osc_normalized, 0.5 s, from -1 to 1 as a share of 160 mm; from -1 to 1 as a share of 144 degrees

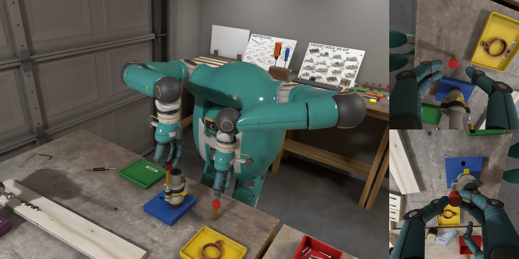R 493 28 207, 0 0 -100, -100 0 0, 15, tips 0 -16 144, 12 17 146, -12 15 146. L 410 171 130, 0 0 -100, 98 21 0, 41, tips 0 30 145, 12 -29 147, -12 -29 147. Base. Camera 1101 511 721, -75 -48 -45, -56 83 4

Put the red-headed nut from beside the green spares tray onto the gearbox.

[0.001, -0.001, -0.063, 0.000, 0.000, 0.000, 1.00, 0.000, 0.000, 0.000, 0.000, 0.000, 0.000, 0.000, 0.000, 0.000, 0.000, 0.000, 0.000, 0.000, 0.000, 0.000, 0.34, 0.000, 0.000, 0.000, 0.000, 0.000, 0.000, 0.000, 0.000, 0.000, 0.000, 0.000, 0.000]
